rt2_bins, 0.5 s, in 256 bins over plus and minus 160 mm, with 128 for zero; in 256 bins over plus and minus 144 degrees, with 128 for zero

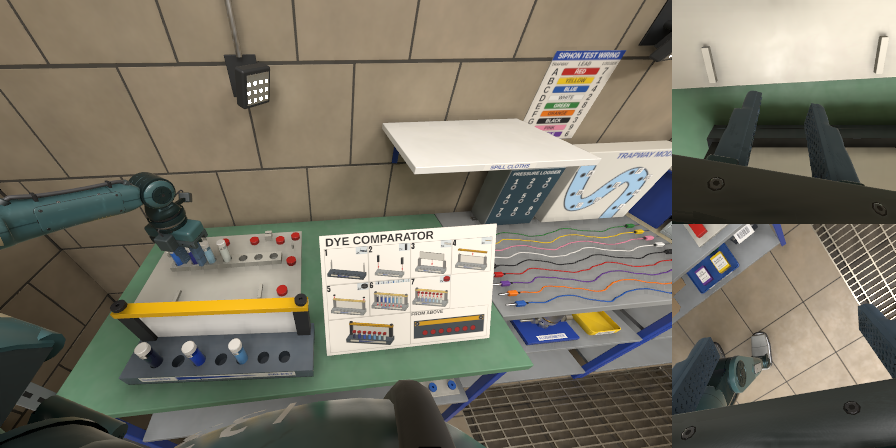R 201 -368 864, 33 1 -94, -2 -100 -1, 110. L 421 478 970, 3 1 -100, 7 -100 0, 36. Base. Head 15 40. Camera 111 22 1438, 74 20 -64, 26 -97 0

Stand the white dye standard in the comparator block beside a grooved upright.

0 128 128 128 128 128 128 0 207 146 104 128 130 122 172 128 128 128 128 128
